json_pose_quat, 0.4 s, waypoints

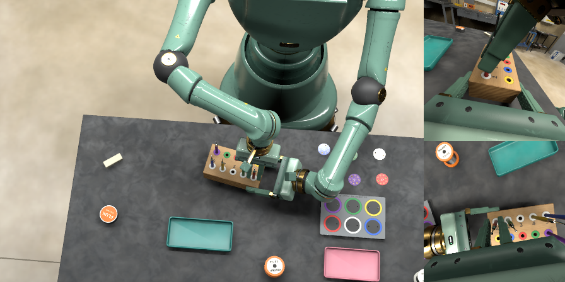R 608 -82 87, 34 -5 -94, -14 -99 0, 17. L 589 -78 33, -20 -92 -34, -98 21 0, 90. Camera 1167 -105 1945, -33 -5 -94, -8 100 -3
{"right": {"position": [0.608, -0.082, 0.087], "rotation": [0.011, 0.982, -0.068, 0.174], "gripper": 0.017}, "left": {"position": [0.589, -0.078, 0.033], "rotation": [0.447, 0.514, -0.636, 0.362], "gripper": 0.090}}

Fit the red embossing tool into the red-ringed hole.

{"right": {"position": [0.609, -0.083, 0.086], "rotation": [0.012, 0.982, -0.067, 0.173], "gripper": 0.000}, "left": {"position": [0.589, -0.078, 0.032], "rotation": [0.446, 0.514, -0.637, 0.362], "gripper": 0.070}}
